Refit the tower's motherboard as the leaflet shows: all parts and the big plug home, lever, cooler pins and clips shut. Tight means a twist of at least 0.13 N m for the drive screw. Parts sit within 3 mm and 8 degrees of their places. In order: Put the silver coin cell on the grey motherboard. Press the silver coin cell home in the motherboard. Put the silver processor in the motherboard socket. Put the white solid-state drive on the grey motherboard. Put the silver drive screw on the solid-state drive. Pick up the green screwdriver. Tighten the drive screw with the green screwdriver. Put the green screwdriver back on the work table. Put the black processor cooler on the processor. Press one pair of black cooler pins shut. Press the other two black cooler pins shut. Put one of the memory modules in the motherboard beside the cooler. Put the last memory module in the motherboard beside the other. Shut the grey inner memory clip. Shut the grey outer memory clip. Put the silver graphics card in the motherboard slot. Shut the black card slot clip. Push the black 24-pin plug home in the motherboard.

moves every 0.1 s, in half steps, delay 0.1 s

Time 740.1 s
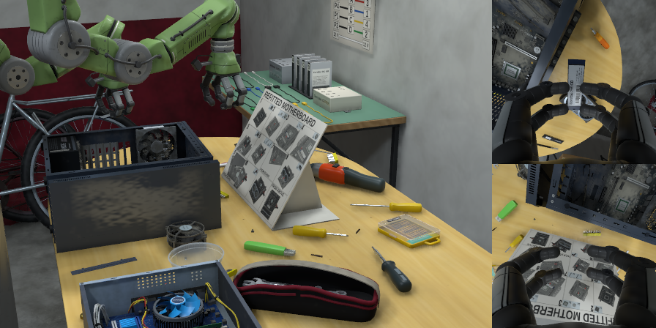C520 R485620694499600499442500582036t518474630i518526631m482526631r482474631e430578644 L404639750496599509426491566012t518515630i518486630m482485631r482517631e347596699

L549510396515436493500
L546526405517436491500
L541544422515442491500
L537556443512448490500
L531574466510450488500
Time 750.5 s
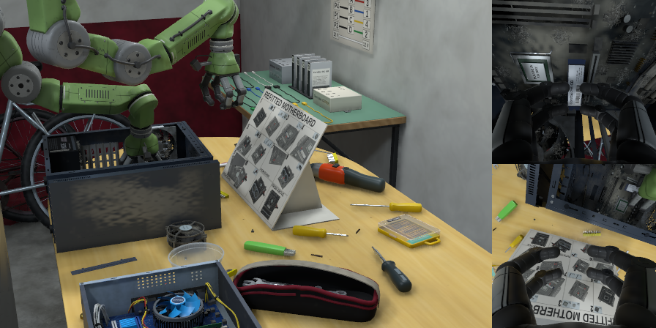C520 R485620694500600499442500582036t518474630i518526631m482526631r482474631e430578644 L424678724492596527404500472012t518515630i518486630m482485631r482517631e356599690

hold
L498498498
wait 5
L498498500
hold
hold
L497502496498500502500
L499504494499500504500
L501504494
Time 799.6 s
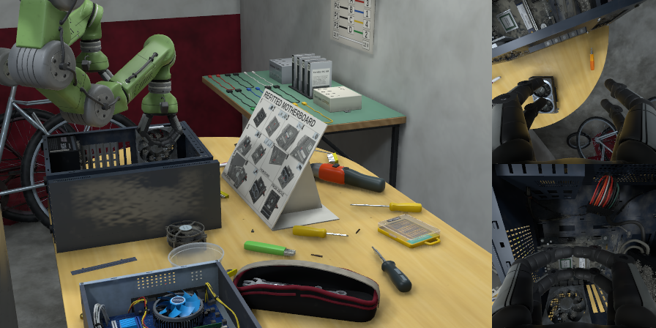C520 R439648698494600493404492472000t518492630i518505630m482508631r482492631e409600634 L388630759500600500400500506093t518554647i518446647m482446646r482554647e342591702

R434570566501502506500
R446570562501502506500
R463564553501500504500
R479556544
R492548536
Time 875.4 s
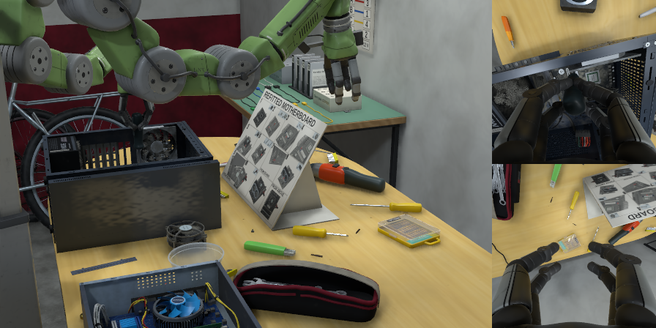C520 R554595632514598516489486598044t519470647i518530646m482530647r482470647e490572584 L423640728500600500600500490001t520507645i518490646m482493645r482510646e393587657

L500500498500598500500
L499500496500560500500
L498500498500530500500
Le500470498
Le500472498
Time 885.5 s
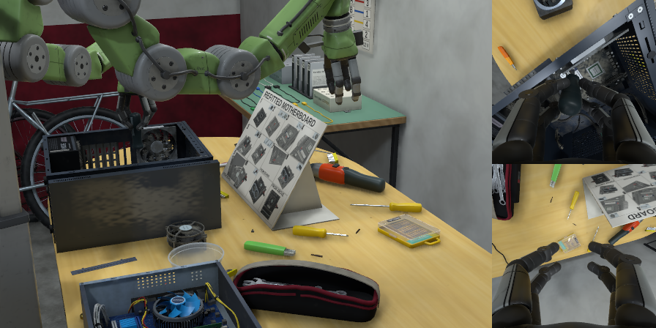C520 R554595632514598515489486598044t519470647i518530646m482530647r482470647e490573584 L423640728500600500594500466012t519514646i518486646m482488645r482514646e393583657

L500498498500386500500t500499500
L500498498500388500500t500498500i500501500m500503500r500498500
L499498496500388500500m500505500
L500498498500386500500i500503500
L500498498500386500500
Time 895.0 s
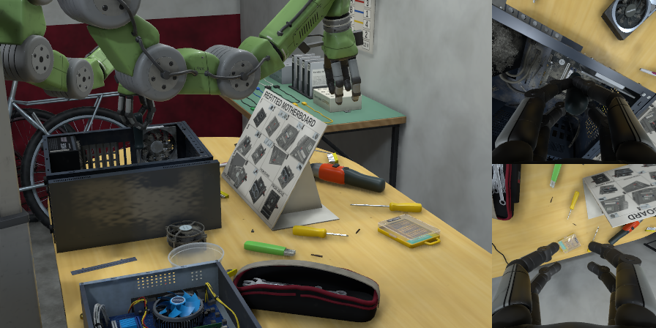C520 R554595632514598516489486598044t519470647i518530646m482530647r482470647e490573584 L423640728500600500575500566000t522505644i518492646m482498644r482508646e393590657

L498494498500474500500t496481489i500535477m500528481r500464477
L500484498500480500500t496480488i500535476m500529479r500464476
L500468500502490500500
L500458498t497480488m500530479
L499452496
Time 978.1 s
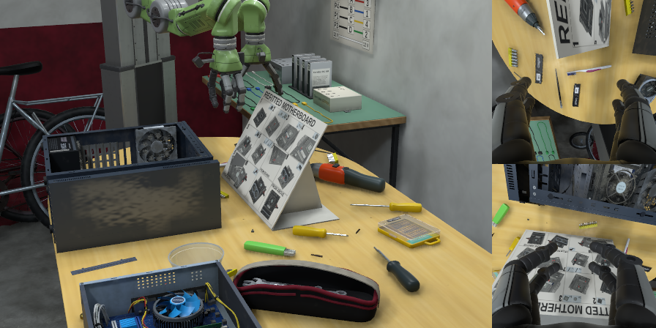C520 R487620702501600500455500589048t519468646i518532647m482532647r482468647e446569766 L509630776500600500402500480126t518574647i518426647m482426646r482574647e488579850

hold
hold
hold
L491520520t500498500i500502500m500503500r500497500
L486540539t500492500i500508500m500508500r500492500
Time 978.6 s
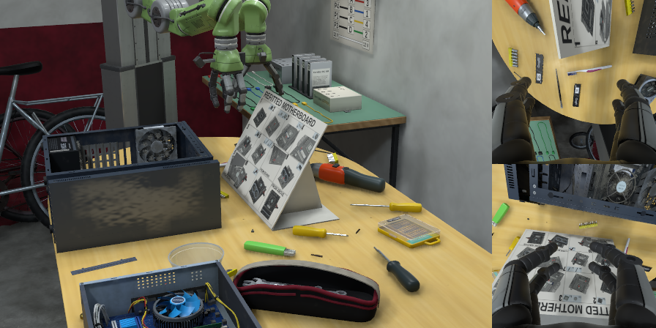C520 R488620702500600500454500589048t519468646i518532647m482532647r482468647e446569767 L509630777500600500402500480126t518574647i518426647m482426646r482574647e488579850

L484550546t500488500i500511500m500512500r500489500
L483548544t500489499i500510499m500512500r500490499
L483550544t500492499i500510499m500512500r500490499
L483550544t500494500i500511500m500512500r500490500
L483552542500502500500t500495500i500512500m500512500r500488500
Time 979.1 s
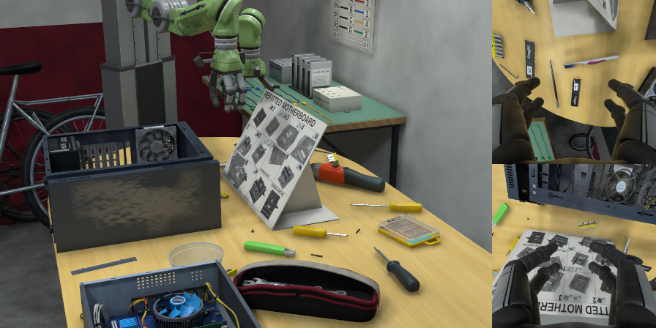C520 R488620702500600500454500589048t519468646i518532647m482532647r482468647e446569766 L505644788500600500402500480101t518559646i518442647m482443647r482558647e484589861

L483550542t500495500i500512500m500512499r500488500
L485550539t500493500i500512497m500512494r500489498
L486552539t500492500i500512491m500512489r500488492
L488550535t500491500i500513486m500513486r500488487
L489548530t500491496i500511487m500506491r500488486
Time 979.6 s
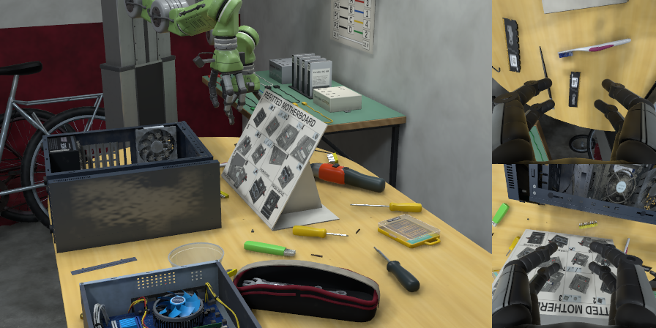C520 R488620702500600500454500589048t519468646i518532647m482532647r482468647e446569766 L501658798500600500402500481071t518549647i518461641m482463639r482539642e481597872

L490544524t500491492i500503493m500503494r500497493
L492542522t500491489i500503497m500502498r500497496
L495536517t500489488i500501499
L496532513t500490497i500507497m500506498r500493497
L497528509t500502502i500501500m500501500r500499500
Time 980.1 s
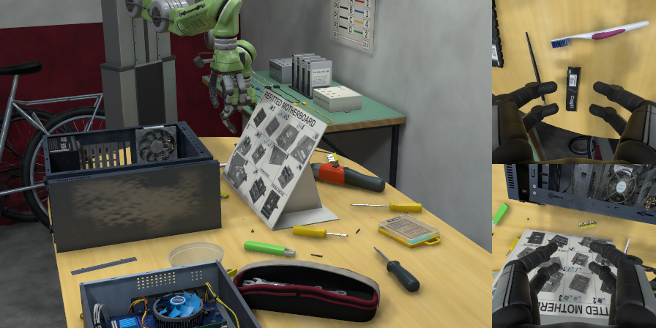C520 R488620702500600500454500589048t519468646i518532647m482532647r482468647e446569766 L499670803500600500402500481047t518532634i518470631m482470631r482531631e479602878

L497524507t500502499
L499518506t500499495r500502501
L499516506t500495497i500507498m500507498r500493498
L499516504t500500499i500499500m500499500r500500499
L498516502t500500499r500501500
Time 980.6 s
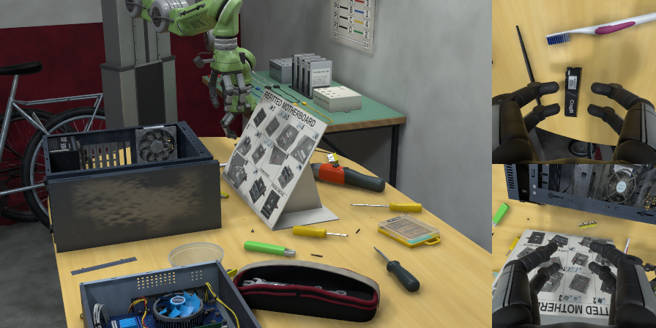C520 R488620702500600500454500589048t519468646i518532647m482532647r482468647e447569766 L498676805500600500402500481043t518530632i518472631m482472631r482529631e479604879

L500516502r500504501
L501514504
L499508504
hold
hold
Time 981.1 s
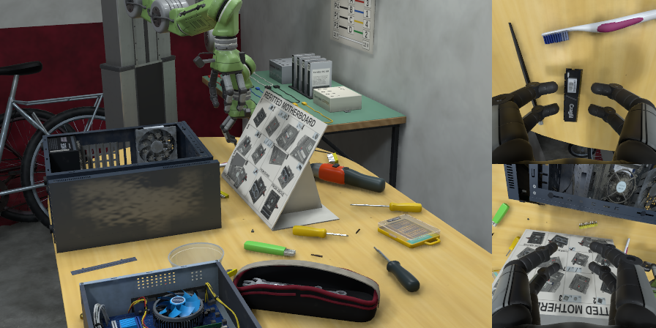C520 R488620702500600500454500589048t519468646i518532647m482532647r482468647e446569766 L498680805500600500402500481044t518530631i518470631m482470631r482530631e479604879

L500498502
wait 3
L501522508500506500500
L500544512500508502500
L500544510498506500500
L501532506498502500500
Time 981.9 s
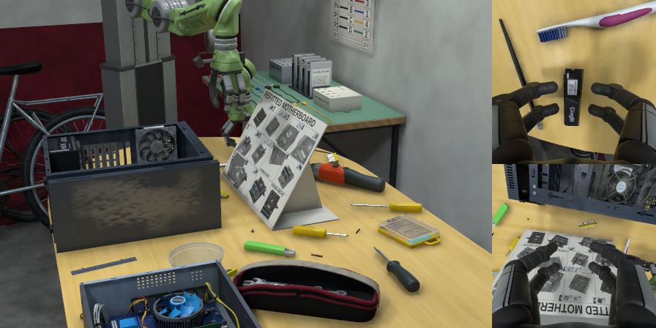C520 R488620702500600500454500589048t519468646i518532647m482532647r482468647e446569766 L498685806500600501401500484044t518530631i518470631m482470631r482530631e479605878

L500522502
L498516502
L499510504
hold
hold
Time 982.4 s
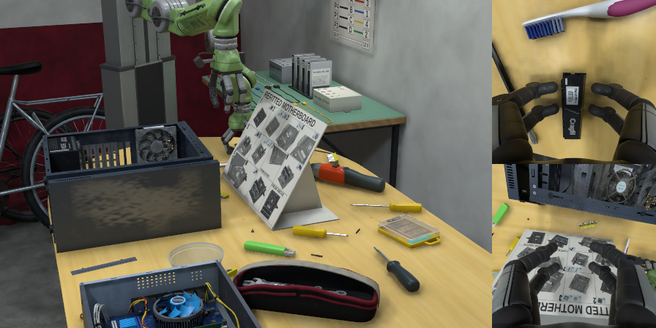C520 R488620702500600500454500589048t519468646i518532647m482532647r482468647e446569766 L498691806500600500401500485044t518530631i518470631m482470631r482530631e479606878

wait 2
Lt500497500i500506500m500506500r500494500
Lt500491500i500511500m500511500r500489500
Lt500487500i500512500m500512500r500488500
Lt500489500i500512500m500512500r500488500
Lt500503499i500501499m500502499r500498499
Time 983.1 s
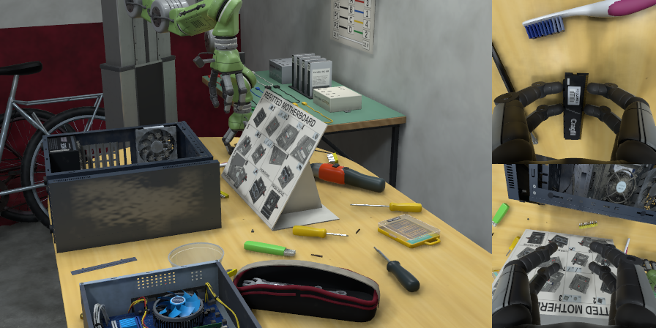C520 R488620702500600500454500589048t519468646i518532647m482532647r482468647e447569766 L498691806500600500401500485029t518523631i518478631m482478631r482522631e479606878

Lt500501497i500506496m500507496r500495496
hold
Lm500505497r500494497
Li500503499
hold
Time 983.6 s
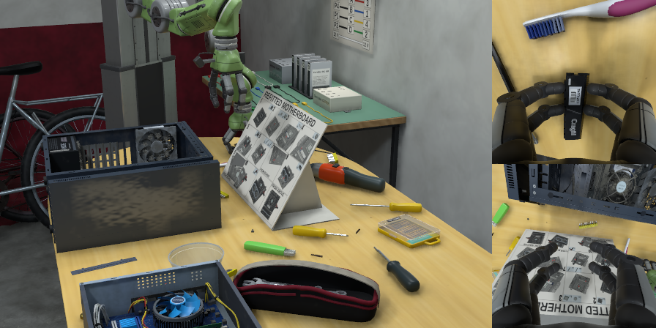C520 R488620702500600500454500589048t519468646i518532647m482532647r482468647e447569766 L498691806499600500401499485028t518524630i518480630m482479630r482522630e479606878

hold
Rt500505500i500494500m500494500r500506500 L500498502
Rt500511500i500489500m500488500r500511500 L500494502
Rt500512500i500488500m500488500r500512500 L500488502
Rt500504499i500494498m500493498r500506498 L500482502
Rt500512496i500481494m500481493r500518494 L500482502m500503499
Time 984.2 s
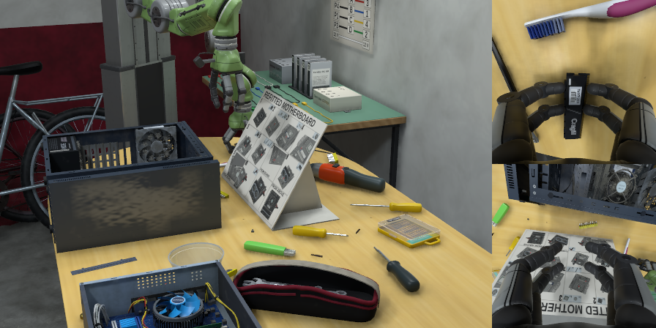C520 R488620702500600500454500589030t519477647i518523647m482523647r482477647e447569766 L498690806499600500401499485028t518525630i518480630m482479630r482522630e479606878

Rt500501499i500497499m500497499r500502499 L502484502500498500500
Rt500510497i500487496m500487496r500513496 L506478501498494502500
Rt500497502i500507503m500508503r500494503 L513472502499492504500
Rt500502500i500496500m500497500r500504500 L518472501497488507500
Rt500495502i500508503m500509503r500492503 L524476500497482509500
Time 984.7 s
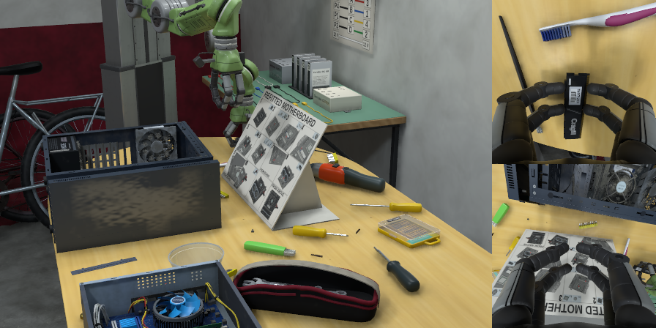C520 R488620702500600500454500589009t519486644i518511643m482510643r482489643e446569766 L500684806498600499402498481028t518525630i518480630m482479630r482522630e479605879

Rt500497502r500495502 L528476497499478508500
Rm500506502 L528476497499476508500
L524474496501476506500
L521472492503474504500
L519470491503474504500
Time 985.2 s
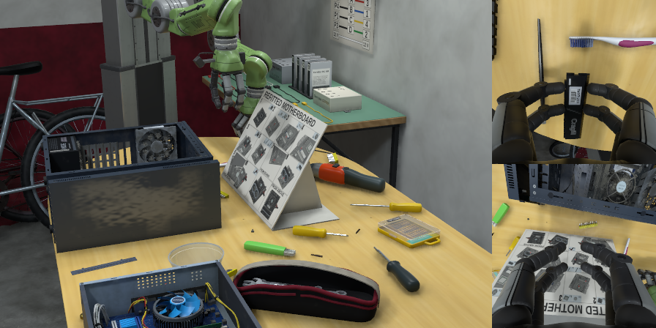C520 R488620702500600500454500589021t519481647i518518646m482519646r482481647e446569766 L507678805491600497408490462028t518525630i518480630m482479630r482522630e483604878

L517468491505474503500
L516468489505472503500
L516468485505470503500
L514468485505470503500
L513468483505472503500
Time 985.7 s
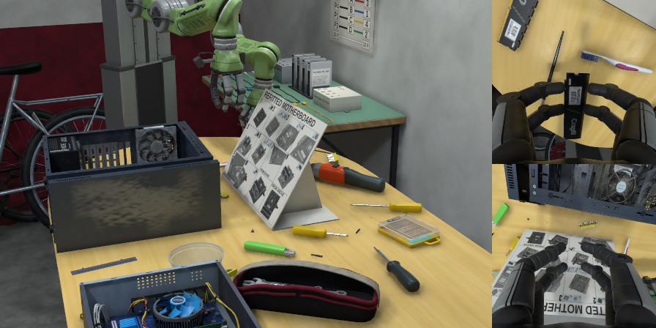C520 R488620702500600500454500589022t519481647i518518646m482519647r482481647e446569766 L511670801488599498422490439028t518525630i518480630m482479630r482522630e486601873

L514470485505472505500
L513468483505472505500
L511466482505472505500
L511468484507472505500
L511470484507474505500
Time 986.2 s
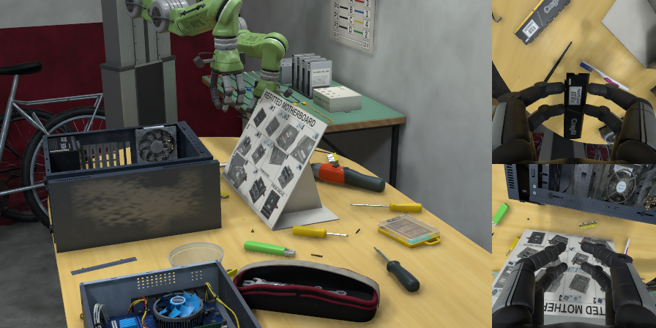C520 R488620702500600500454500589022t519481647i518518646m482519647r482481647e446569766 L515661796485599499442490419028t518525630i518480630m482479630r482522630e490597866

L511470482507474505500
L511468482507472503500
L513468481505474503500
L516470485503480504500
L516470489503486504500
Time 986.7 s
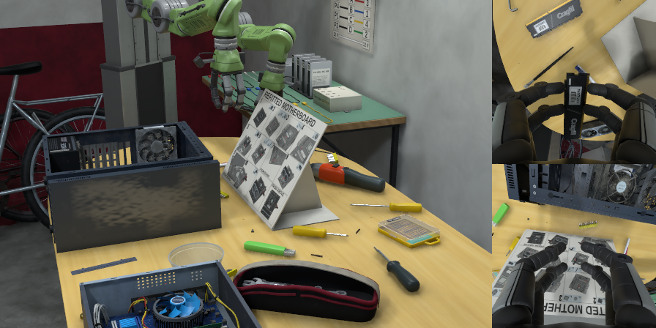C520 R488620702500600500454500589022t519481647i518518646m482519647r482481647e446569767 L518653790481598501465494407028t518525630i518480630m482479630r482522630e495592859

L520470488502490502500
L521470490500490500500
L523470492500488498500
L523470492500486500500
L521470492500482500500m500503500
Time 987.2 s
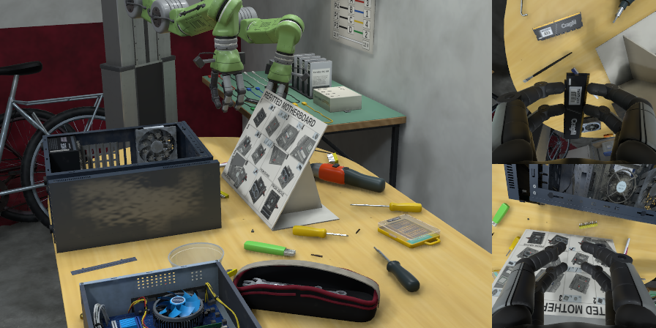C520 R488620702500600500454500589022t519481647i518518646m482519647r482481647e446569767 L524645786480598500476495403028t518525630i518480630m482479630r482522630e499587855

L521470492500480500500
L521470492500480500500
L523470492500480500500m500504499
L523472494500480500500
L523470492498478500500
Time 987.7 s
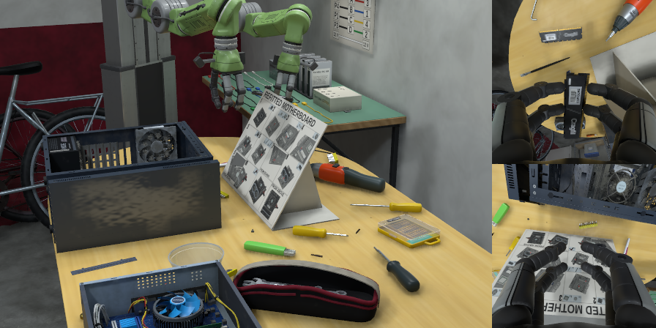C520 R488620702500600500454500589022t519481647i518518646m482519647r482481647e446569767 L530638783480598496494495400029t518525630i518480630m482479631r482522630e502583852

L521470492498478502500
R502496510498498498500 L521470492500478502500
R516490536485492486500 L519474495500480500500
R531482564473486474500 L515476495500482500500
R539478583466482467500 L514476498498482502500i500502500
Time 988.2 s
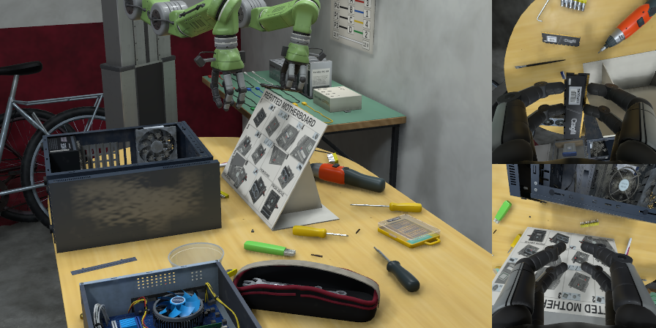C520 R490619704505600496452506588022t519481647i518518646m482519647r482481647e445573771 L536630780480598492515495401029t518525630i518480630m482479631r482522630e506579850

R547474595459478463500 L518472497498480502500
R553474606453474462500 L521472494500478502500
R555474608449476462500 L523470492500476502500
R557476606447478463500 L523472492498476502500i500503499m500504498
R559476605445480463500 L523472492498478502500
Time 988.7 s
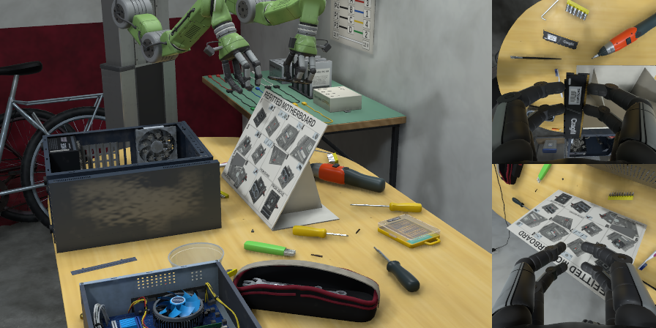C520 R502613726536586465446550568022t519481647i518519646m482519647r482481647e433599801 L541624778480597489532495405029t518525630i518480630m482479631r482522630e510575848

R559474605441482464500 L523470490498476502500
R557474604439484464500 L521470490500476502500
R552476599442486468500 L519470493500476502500
R548480589448488470500 L521470492498476502500
R544484578455492475500 L523472490499476504500
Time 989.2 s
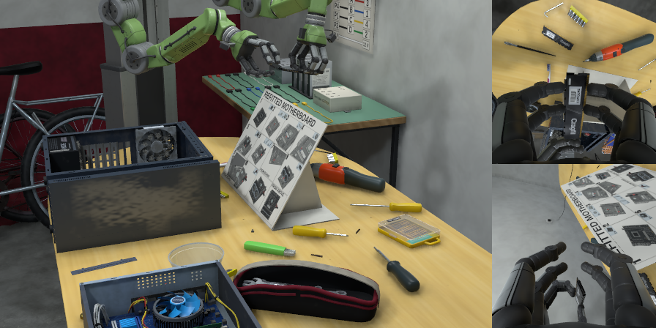C520 R520605754567539436462591516022t519481647i518519646m482519647r482481647e414611824 L547616774481597484554497416029t518525630i518480630m482479630r482522630e514570846

R536488565462494480500 L523470490499476504500
R529490552469496485500 L521470490499478504500
R523490541475496486500 L521470492499478504500
R518490531482498489500 L517474493498480502500
R507496519489498494500 L508484497500488502500
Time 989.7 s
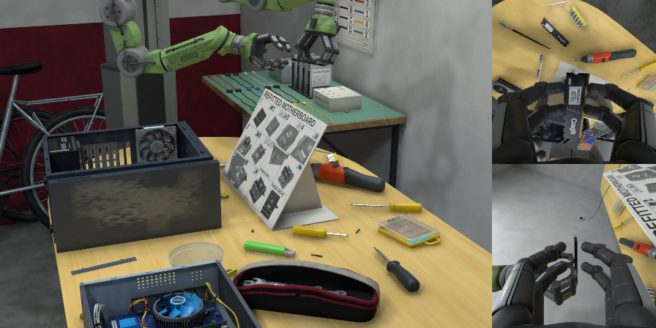C520 R529600770573505432478596483022t519481647i518519646m482519647r482481647e409614826 L554608771481596479572499430029t518525630i518480630m482479630r482522630e519564844

L500494502500496500500
R498500502
R498498502
hold
hold
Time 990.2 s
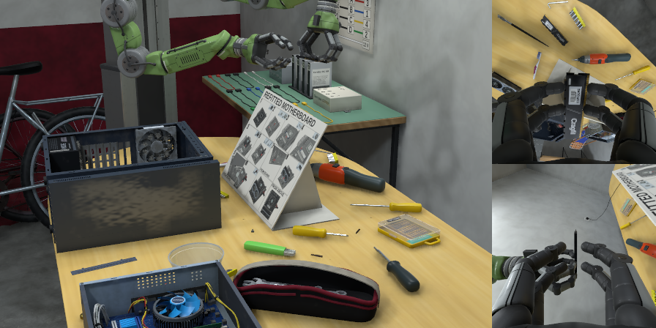C520 R531600772574500432480596478022t519481647i518519646m482519647r482481647e409614826 L555607770482596477575499434029t518525630i518480630m482479630r482522630e519563844

L496498501
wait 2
L496498503
B500497500
B501491500
B502483500
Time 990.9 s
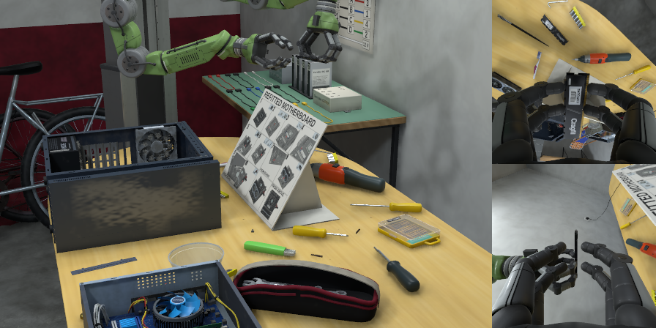C520 R530600772574500432480596478022t519481647i518519646m482519647r482481647e409614826 L555607770482596477575499434029t518525630i518480630m482479630r482522630e519564843

B504474499
B504466499
B505459499
B506453498
B507448498
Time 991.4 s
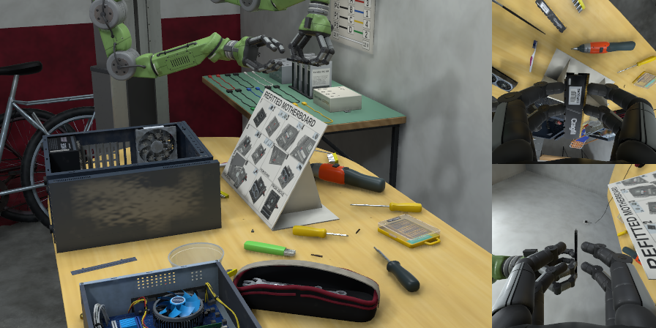C520 R522600759573500432480596479022t519481647i518519646m482519647r482481647e400614813 L546607757481596477575499434029t518525630i518480630m482479630r482522630e510563830

L498498502 B507444498
B507440498
B507438498
Lm500503499 B508437498
B508438498
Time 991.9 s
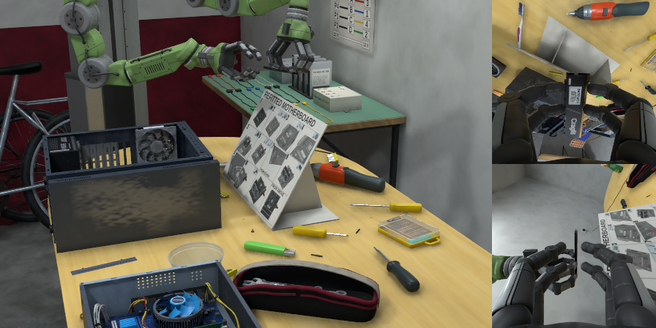C520 R503600732573500432480596479022t519481647i518519646m482519647r482481647e382614787 L528607730481596478575499433029t518525630i518480630m482479630r482522630e492563803

B508439498
B507441498
B507444499
B506449499
B506455499
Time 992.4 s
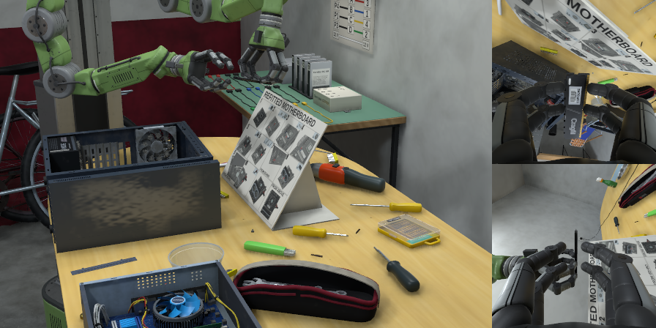C520 R484600703573500431480596479022t519481647i518519646m482519647r482481647e363614760 L508607701481596478574499433029t518525630i518480630m482479631r482522630e473563775

B505461499
B504468499
B503476499
B502484499
B501492500
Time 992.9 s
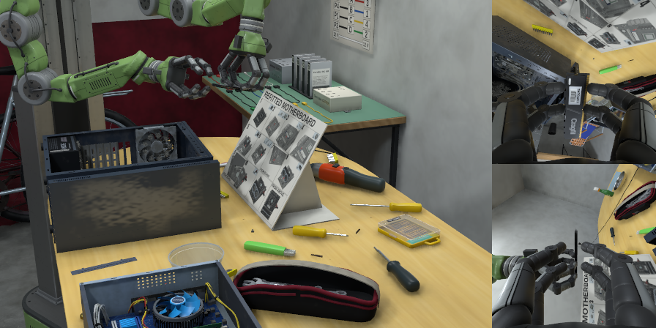C520 R472600687572500431480596479022t519481647i518519646m482519647r482481647e352614744 L497607685481596478574499433029t518525630i518480630m482479631r482522630e462564759

hold
hold
Lr500495498
hold
hold
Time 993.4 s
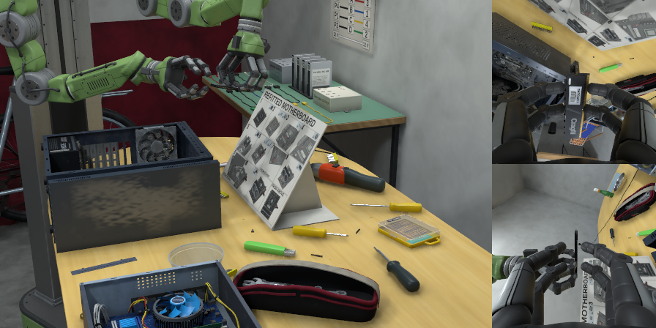C520 R471600685572500431480596479022t519481647i518519646m482519647r482481647e351614742 L495606683481596478574499433029t518525630i518480630m482479631r482522630e461563757

R515500479504502499500
R536502463506504501500
R542502462
R535502469
R524500475
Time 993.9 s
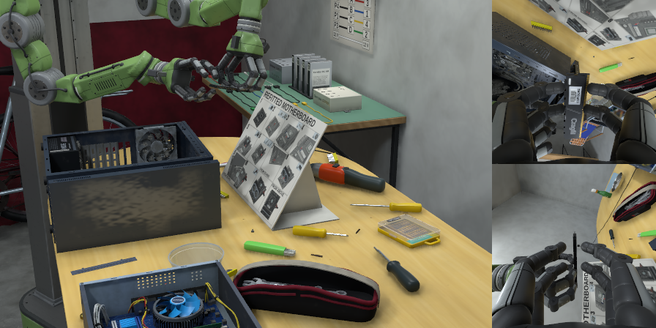C520 R477600679571502430479596482022t519481647i518519646m482519647r482481647e358614740 L495607683481596478574499433029t518525630i518480630m482479631r482522630e461563757

R515498483 Li500503498
R507498491
hold
R498498502
hold
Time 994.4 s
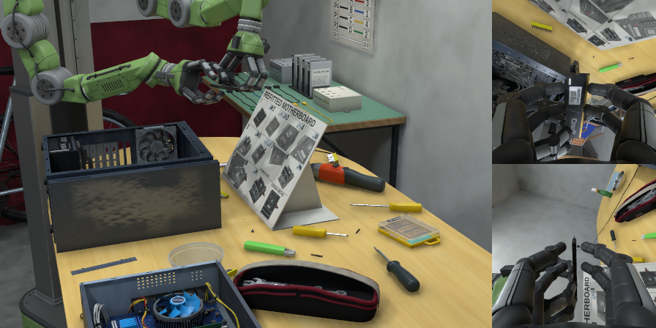C520 R481601674571502430479596482022t519481647i518519646m482519647r482481647e363613738 L495606683481596478574499433028t518525630i518480630m482479630r482522631e461564757

Li500502499
hold
R498500502
hold
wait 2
Rt500506500i500496500m500495500r500505500
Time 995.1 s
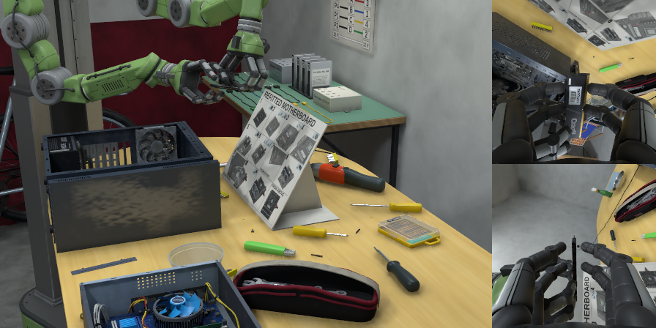C520 R481601674571502430479596482022t519481647i518519646m482519647r482481647e363613738 L495607683481596478574499433029t518525630i518480630m482479630r482522631e461564757

hold
Rt500506500i500496501m500495500r500505500
Rt500506500i500496501m500495500r500505500
Rt500506500i500495500m500495500r500505500
Rt500506500i500494500m500495500r500505500 Li500502500
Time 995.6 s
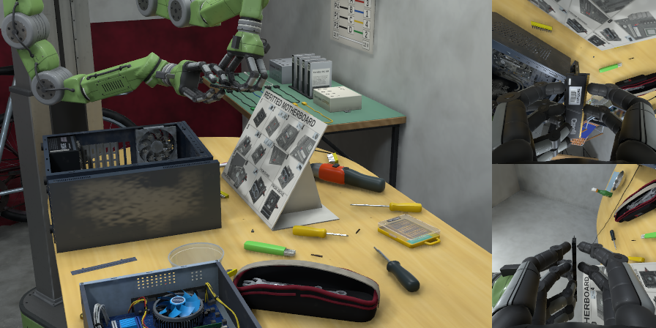C520 R482601674571502430479596482009t519490647i518514647m482513647r482487647e363613738 L495607683481596478574499433029t518525630i518480630m482479630r482522631e461564757

Ri500494500m500494500r500505500
Rt499501499i500499500m500499500r500505500
Rt499504498i500497498m500497498r500502499 Li500503499
Rt500509496i500489495m500490495r500509496
Rt500514494i500482492m500482492r500515492
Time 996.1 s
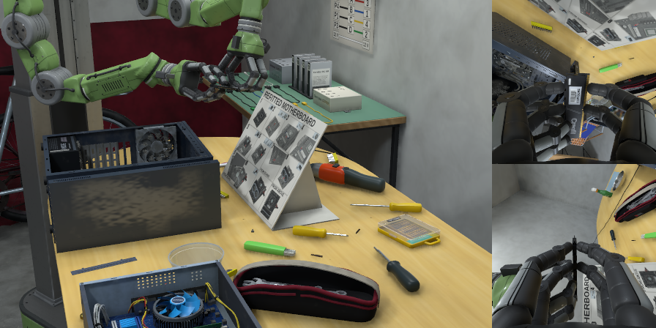C520 R481601675571502430479596482004t518492647i518511647m482511647r482491647e363613738 L495607683481596478574499433029t518525629i518480630m482479631r482522631e461563757

Rt500516492i500478489m500478489r500520489
Rr500519490
hold
Rm500479490
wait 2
Li500501500m500502499r500497499
Lt500500501i500501500m500501500r500499500
Lt500501500i500499500m500499500r500501500
Lt500502500i500498500m500498500r500502500
Lt500503500i500497500m500497500r500503500
Lt500503500i500497500m500497500r500504500
Lt500504500i500493500m500494500r500508500
Lt500502500r500505500
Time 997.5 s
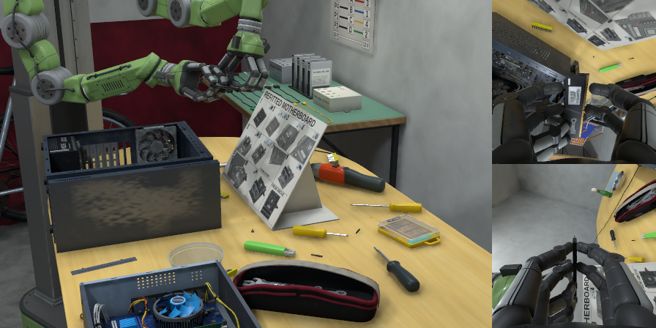C520 R482601674571502430479596482001t518493647i518510647m482509647r482492646e363613738 L495606683481596478574499433034t518527630i518477630m482476631r482524631e461563757

Lt500501501
hold
hold
hold
L501486506
L504468510
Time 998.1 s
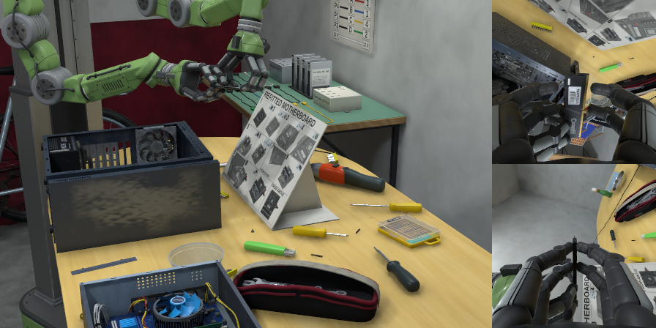C520 R481601674571502430479596482001t518493647i518510647m482509647r482492646e363613738 L495606683481596478574499433042t518530631i518471630m482471631r482529631e461563757

L506454513
L507448515
L506460511
L501482506
hold
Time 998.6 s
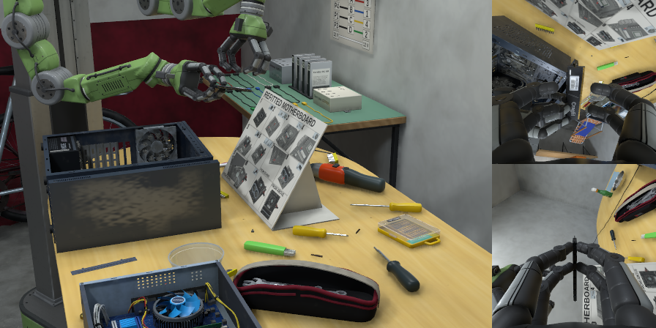C520 R481601675571502430479596482001t518493647i518510647m482509647r482492646e363613738 L497596685481596478574499433042t518530631i518471630m482471631r482529631e462558757

R500500500 L498498502
hold
hold
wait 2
R485504505511500504500
R469514507524498508500
